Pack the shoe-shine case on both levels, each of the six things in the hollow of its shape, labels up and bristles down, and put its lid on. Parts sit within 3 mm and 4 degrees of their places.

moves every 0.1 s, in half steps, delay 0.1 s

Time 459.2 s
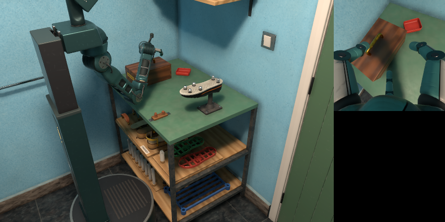C533 R470676678519569570558549435103t500440653i552530653m448530652e446701600

done
